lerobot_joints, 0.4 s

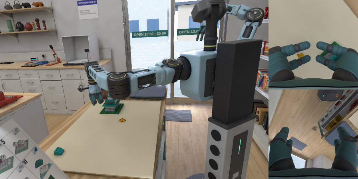R joints 2 140 27 92 -36 107 113, 359 -309 426, 0 0 -100, 0 100 0, 112, tips 19 -66 131, 19 66 131, -19 66 131, -19 -66 131. L joints 114 100 -108 100 -93 96 -2, 359 538 115, 1 0 -100, 100 -5 1, 11, tips 19 14 109, 19 -14 109, -19 -14 109, -19 13 109. Torso joints 653. Base. Camera -613 776 518, 85 -42 -31, -46 -88 -6
{"right_j1.pos": 1.8, "right_j2.pos": 139.5, "right_j3.pos": 26.6, "right_j4.pos": 92.4, "right_j5.pos": -36.1, "right_j6.pos": 106.6, "right_j7.pos": 112.6, "right_grip.pos": 100, "right_thumb_x.pos": 18.6, "right_thumb_y.pos": -65.8, "right_thumb_z.pos": 131.2, "right_index_x.pos": 18.6, "right_index_y.pos": 65.7, "right_index_z.pos": 131.2, "right_middle_x.pos": -18.6, "right_middle_y.pos": 65.7, "right_middle_z.pos": 131.2, "right_ring_x.pos": -18.6, "right_ring_y.pos": -65.7, "right_ring_z.pos": 131.2, "left_j1.pos": 113.7, "left_j2.pos": 100.2, "left_j3.pos": -107.6, "left_j4.pos": 100.0, "left_j5.pos": -93.1, "left_j6.pos": 95.8, "left_j7.pos": -2.3, "left_grip.pos": 10, "left_thumb_x.pos": 18.6, "left_thumb_y.pos": 13.8, "left_thumb_z.pos": 108.8, "left_index_x.pos": 18.6, "left_index_y.pos": -13.7, "left_index_z.pos": 108.7, "left_middle_x.pos": -18.6, "left_middle_y.pos": -13.8, "left_middle_z.pos": 109.0, "left_ring_x.pos": -18.6, "left_ring_y.pos": 13.5, "left_ring_z.pos": 108.6, "t1.pos": 652.8, "forward.pos": 0.0, "left.pos": 0.0, "turn_left.pos": 0.0}

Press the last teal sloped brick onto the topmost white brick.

{"right_j1.pos": 1.7, "right_j2.pos": 139.6, "right_j3.pos": 26.6, "right_j4.pos": 92.4, "right_j5.pos": -36.1, "right_j6.pos": 106.6, "right_j7.pos": 112.6, "right_grip.pos": 100, "right_thumb_x.pos": 18.6, "right_thumb_y.pos": -65.8, "right_thumb_z.pos": 131.2, "right_index_x.pos": 18.6, "right_index_y.pos": 65.7, "right_index_z.pos": 131.2, "right_middle_x.pos": -18.6, "right_middle_y.pos": 65.7, "right_middle_z.pos": 131.2, "right_ring_x.pos": -18.6, "right_ring_y.pos": -65.7, "right_ring_z.pos": 131.2, "left_j1.pos": 112.6, "left_j2.pos": 109.7, "left_j3.pos": -105.8, "left_j4.pos": 88.5, "left_j5.pos": -97.6, "left_j6.pos": 95.2, "left_j7.pos": 1.1, "left_grip.pos": 10, "left_thumb_x.pos": 18.6, "left_thumb_y.pos": 13.6, "left_thumb_z.pos": 108.8, "left_index_x.pos": 18.6, "left_index_y.pos": -13.9, "left_index_z.pos": 108.8, "left_middle_x.pos": -18.6, "left_middle_y.pos": -13.7, "left_middle_z.pos": 108.8, "left_ring_x.pos": -18.6, "left_ring_y.pos": 13.5, "left_ring_z.pos": 108.5, "t1.pos": 652.8, "forward.pos": 0.0, "left.pos": 0.0, "turn_left.pos": 0.0}
